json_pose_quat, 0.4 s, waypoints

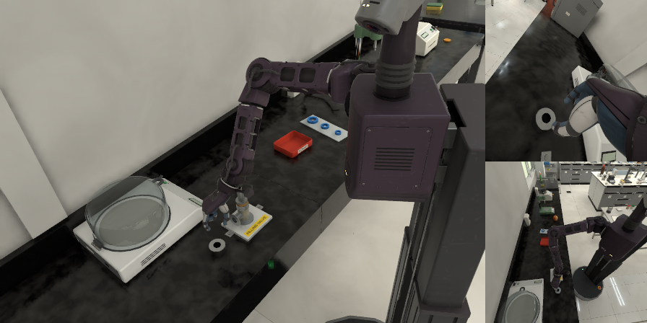R 485 -86 112, 0 9 -100, 84 55 5, 26, tips 13 13 104, 13 66 105, 5 37 62, -8 34 55, -18 33 50. Base. Camera 169 693 970, 21 -77 -60, -98 -18 -10
{"arm": {"position": [0.485, -0.086, 0.112], "rotation": [0.021, -0.474, -0.879, -0.042], "gripper": 0.026, "thumb": [0.013, 0.013, 0.104], "index": [0.013, 0.066, 0.105], "middle": [0.005, 0.037, 0.062], "ring": [-0.008, 0.034, 0.055], "little": [-0.018, 0.033, 0.050]}, "base": [0.000, 0.000, 0.000]}

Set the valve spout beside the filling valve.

{"arm": {"position": [0.476, -0.103, 0.149], "rotation": [0.050, -0.594, -0.797, -0.102], "gripper": 0.025, "thumb": [0.012, 0.013, 0.105], "index": [0.012, 0.065, 0.106]}}
